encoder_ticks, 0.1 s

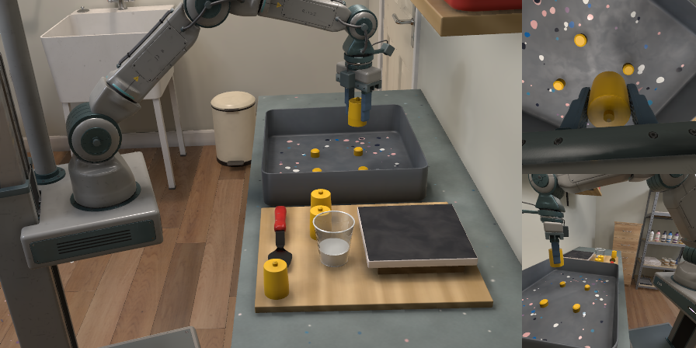R joints -3 43 -13 66 10 72 -28, 688 -39 154, 0 1 -100, 31 -95 -1, 44. Torso joints 488. Base. Camera 96 -1356 734, 22 86 -46, 96 -28 -6
2013,2540,1902,2796,2162,2870,1732,44,488,0,0,2048

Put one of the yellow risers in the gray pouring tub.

1978,2590,1910,2724,2164,2888,1783,34,488,0,0,2048
